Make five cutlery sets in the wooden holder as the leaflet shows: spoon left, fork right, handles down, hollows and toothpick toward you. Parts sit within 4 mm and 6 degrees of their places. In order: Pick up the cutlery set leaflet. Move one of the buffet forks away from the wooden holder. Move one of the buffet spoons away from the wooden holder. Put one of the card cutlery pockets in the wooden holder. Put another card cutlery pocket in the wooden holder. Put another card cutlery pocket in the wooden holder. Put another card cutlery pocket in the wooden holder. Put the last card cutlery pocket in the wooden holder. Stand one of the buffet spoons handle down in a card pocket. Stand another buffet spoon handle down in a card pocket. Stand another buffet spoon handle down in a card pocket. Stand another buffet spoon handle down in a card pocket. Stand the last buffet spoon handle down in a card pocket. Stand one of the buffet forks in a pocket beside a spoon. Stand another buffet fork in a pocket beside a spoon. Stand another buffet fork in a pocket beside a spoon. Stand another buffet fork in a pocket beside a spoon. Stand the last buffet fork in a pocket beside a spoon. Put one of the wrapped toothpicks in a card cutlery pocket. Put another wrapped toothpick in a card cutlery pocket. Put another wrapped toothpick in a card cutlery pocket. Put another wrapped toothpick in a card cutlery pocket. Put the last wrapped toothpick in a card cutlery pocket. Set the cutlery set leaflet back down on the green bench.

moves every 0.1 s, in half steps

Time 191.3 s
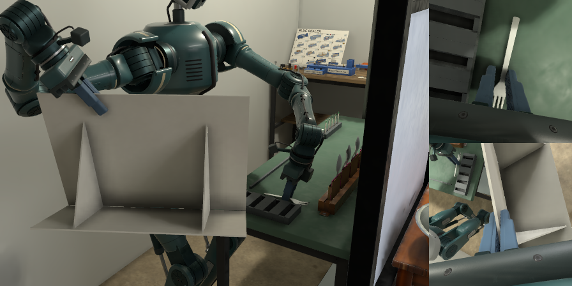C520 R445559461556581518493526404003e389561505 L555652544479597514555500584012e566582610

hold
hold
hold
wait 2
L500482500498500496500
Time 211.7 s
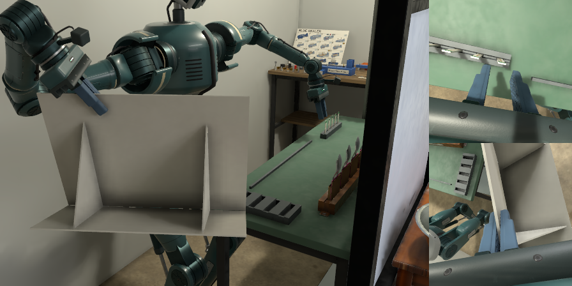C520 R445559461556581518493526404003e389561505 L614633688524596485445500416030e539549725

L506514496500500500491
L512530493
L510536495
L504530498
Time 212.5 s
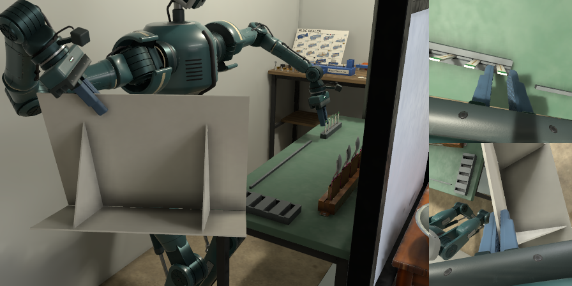C520 R445559461556581518493526404003e389561505 L616640687524596485445500416021e544551723

hold
L500500500500500500500
hold
hold
hold
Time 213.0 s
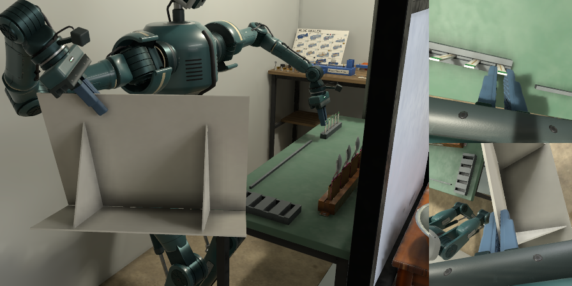C520 R445559461556581518493526404003e389561505 L616640687523596485445500416012e544551723

L500474500
L498450494
L488452461
L478470423
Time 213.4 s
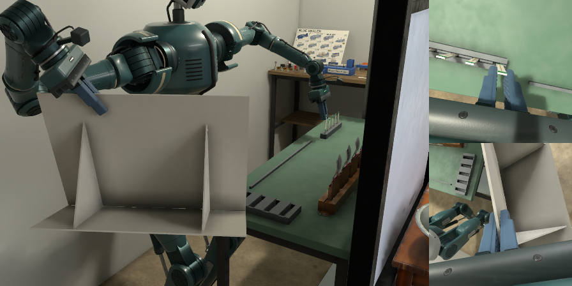C520 R445559461556581518493526404003e389561505 L615632684524596485445501416012e541550724

L472482400
L470486394
L468488392
L468490392
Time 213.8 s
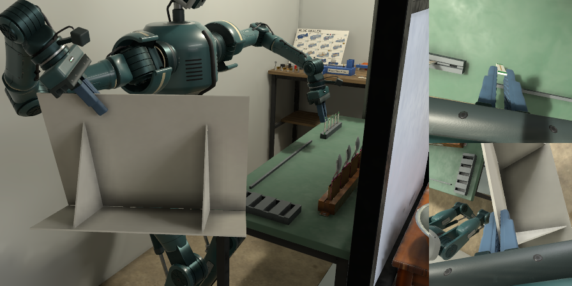C520 R445559461556581518493526404003e389561505 L608629661523596486445501416012e547551721

L470490390
L470490390
L470492392
L470492390
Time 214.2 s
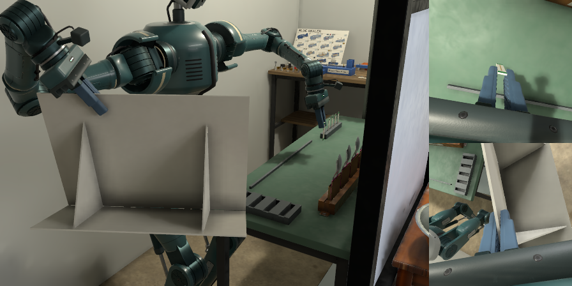C520 R445559461556581518493526404003e389561505 L602627638523596486445501416012e559557712

L472492392498502500500e566518432
L472492390
L472492392
L470494390
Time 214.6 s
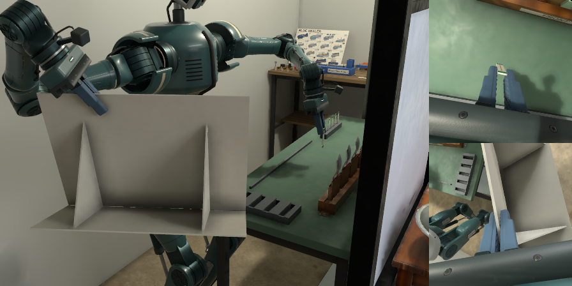C520 R445559461556581518493526404003e389561505 L595625614523596485445500417012e573561696

L472494390
L472492390
L472492390e536508392
L474494390
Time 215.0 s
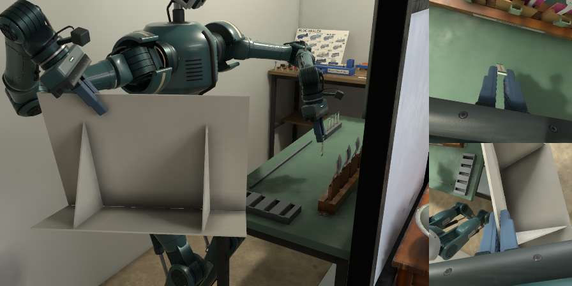C520 R445559461556581518493526404003e389561505 L589623590523596485445500417012e583565673

L476494392
L474492390498502500500
L476492390
L478494391e492498389
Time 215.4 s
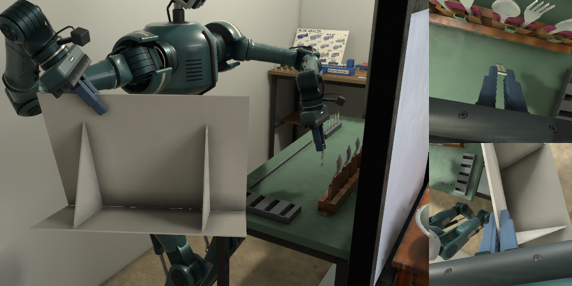C520 R445559461556581518493526404003e389561505 L584622566523596484444500417012e584567648

L484494391
L488494397
L497496418
L505496442
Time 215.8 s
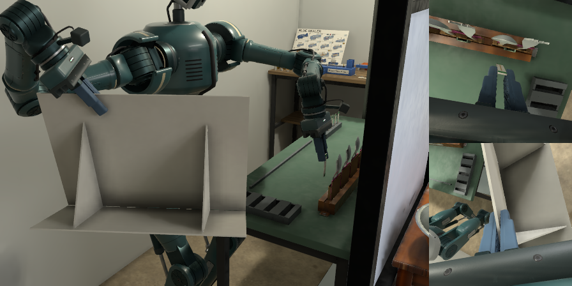C520 R445559461556581518493526404003e389561505 L581621545523596485444500417012e580566627

L508498472
L504498492
L502500500
hold
hold
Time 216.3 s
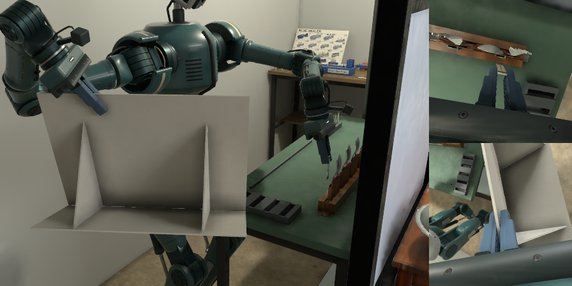C520 R445559461556581518493526404003e389561505 L582620541523596484444500417012e579566624

L504504498
L510506495
L512508493
L512506493
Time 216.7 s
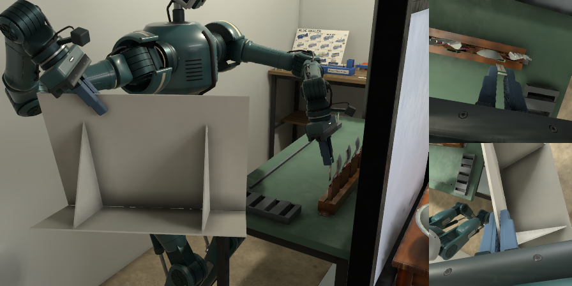C520 R445559461556581518493526404003e389561505 L584622540523596484444500417012e578567623

L510508493
L508510494
L504512498
L500514500
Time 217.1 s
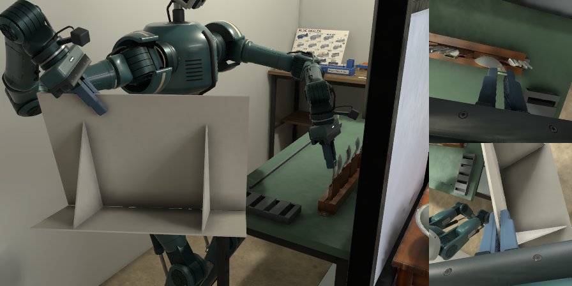C520 R445559461556581518493526404003e389561505 L585624539523596484444499417012e578568622

L498518500
L500520500
L500520502
L498518502
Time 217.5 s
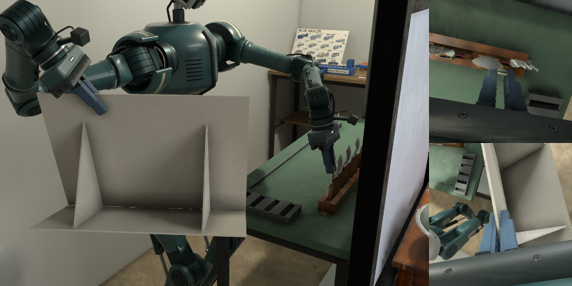C520 R445559461556581518493526404003e389561505 L585628539523596484444500417012e577570622

L500512500
L500504500
hold
hold
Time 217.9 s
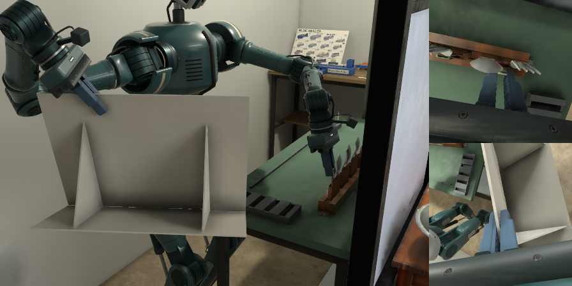C520 R445559461556581518493526404003e389561505 L585629539523596484444500417012e577571622

hold
hold
hold
L502498500
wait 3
L500500500502502500507
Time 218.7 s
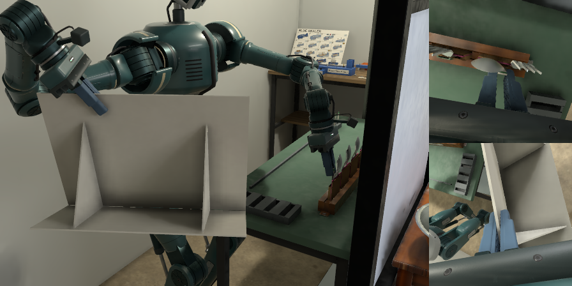C520 R445559461556581518493526404003e389561505 L585629539523596484444500417012e577571622

Le500492498
L498500500500500500500
hold
L494494506
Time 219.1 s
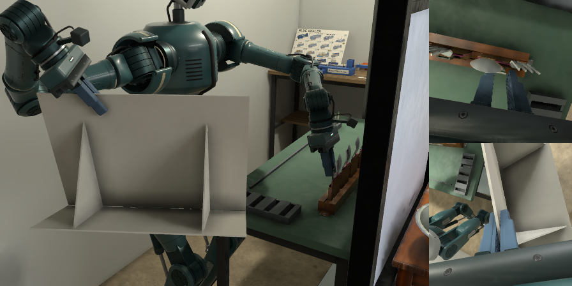C520 R445559461556581518493526404003e389561505 L585629539523596484444500417019e577570622

L481478515
L478470535
L488474563
L503482588
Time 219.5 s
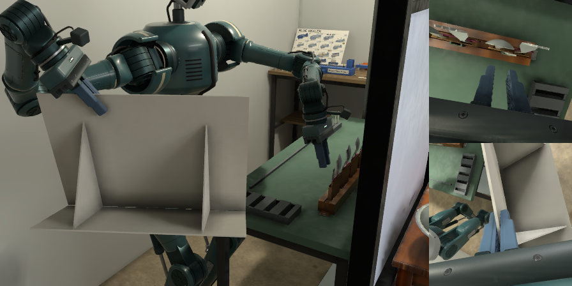C520 R445559461556581518493526404003e389561505 L582624547523596484444500417019e580568629

L514490603e526488602
L520496609500500502512
L524496612
L524498612
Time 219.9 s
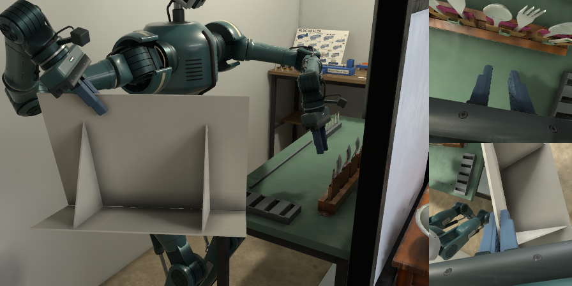C520 R445559461556581518493526404003e389561505 L586622569523596484444499417029e585566652

L526500612502498500500
L528502610
L528502610e476484609
L528502610e468478606
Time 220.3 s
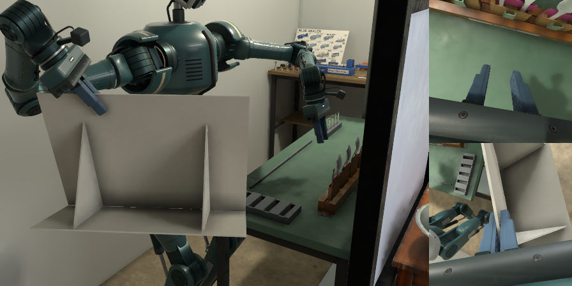C520 R445559461556581518493526404003e389561505 L591623593523596484444500417031e582564676

L528502610
L528504610
L528504608
L530504608
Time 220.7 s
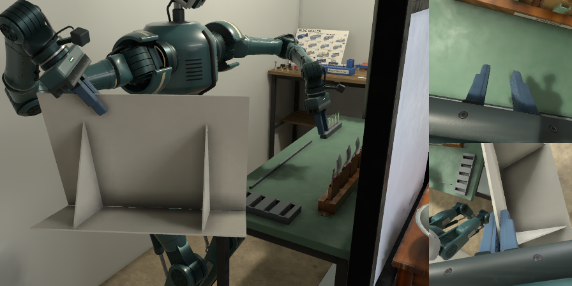C520 R445559461556581518493526404003e389561505 L598623617523596484444500417031e571560698

L530504608
L530506610502498500500
L530506610
L530506608
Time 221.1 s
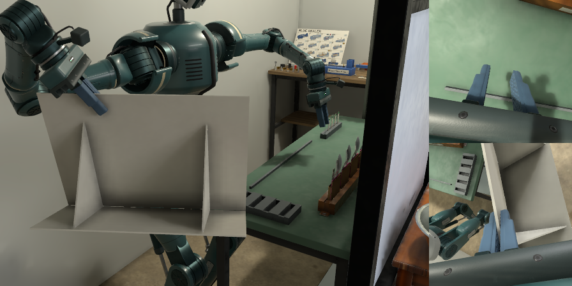C520 R445559461556581518493526404003e389561505 L604624641523596485445500417031e557555714

L530506608
L530508610
L530508608e454488529
L530510608e461494522
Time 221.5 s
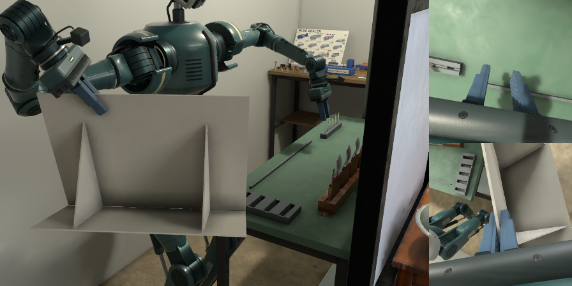C520 R445559461556581518493526404003e389561505 L611626664523596485445500417031e546551721

L530510606500498500500
L530514606
L530516604
L525516590
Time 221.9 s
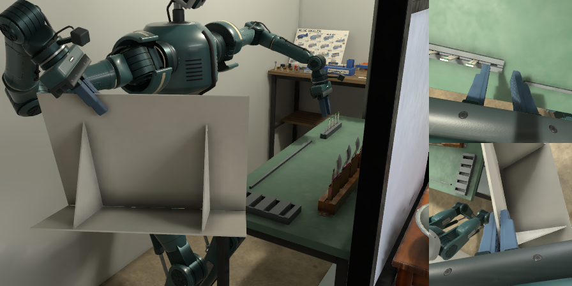C520 R445559461556581518493526404003e389561505 L617629687523596485446500416031e541550724

L518520565
L510516539
L505508516
hold
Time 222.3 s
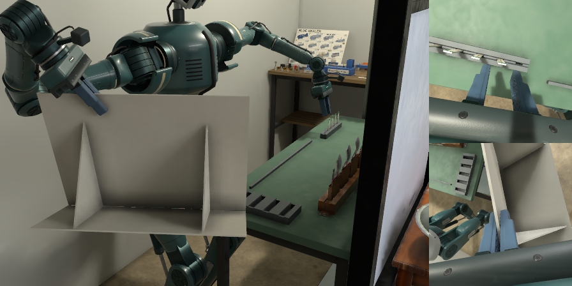C520 R445559461556581518493526404003e389561505 L620632697523596485446500416031e541550724

hold
hold
hold
L506516494500500500491
L510532493
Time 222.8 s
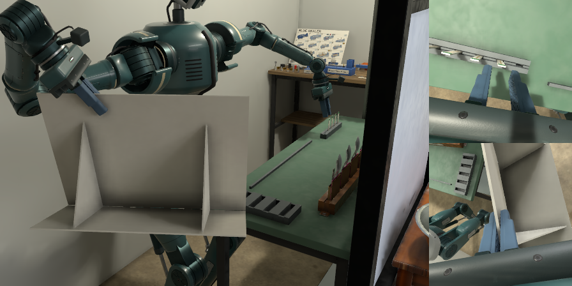C520 R445559461556581518493526404003e389561505 L621634696523596485446500416022e542550723

L508538494
L502532498
L500518500
hold
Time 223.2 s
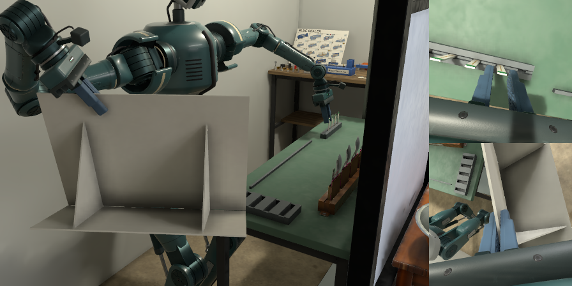C520 R445559461556581518493526404003e389561505 L622639695523596485446500416022e545552722

hold
L500500500500500500488
hold
hold
hold
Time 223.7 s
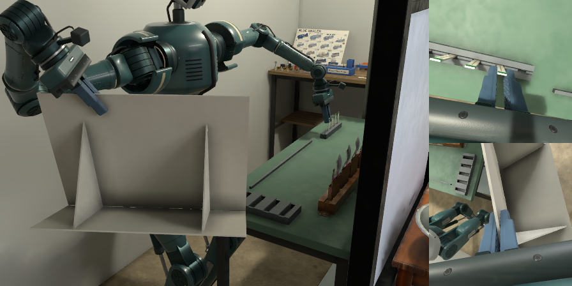C520 R445559461556581518493526404003e389561505 L622639695523596485446500416012e545552722

hold
L500500500500500500497
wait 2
L500476502
L498456496
L492454465
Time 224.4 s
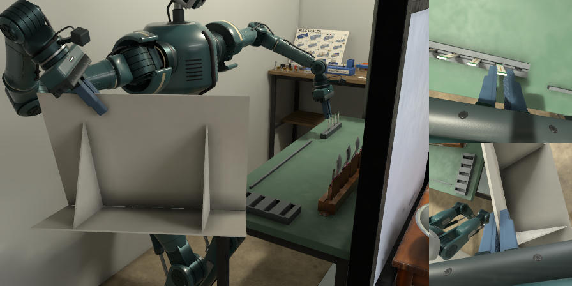C520 R445559461556581518493526404003e389561505 L621633694523596485446500416012e544551723

L484468433
L479478411
L476486402
L476490398
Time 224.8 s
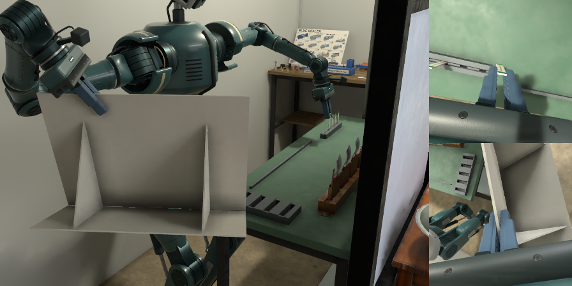C520 R445559461556581518493526404003e389561505 L616629675523596486446501416012e544550722

L476490398498502500500
L476490396
L476490396500502502500
L476492398
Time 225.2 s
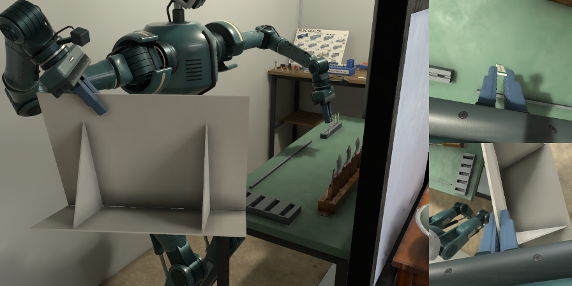C520 R445559461556581518493526404003e389561505 L611627652523596485445500417012e552553718

L478494399
L478492397e557516457
L476492396
L478492397
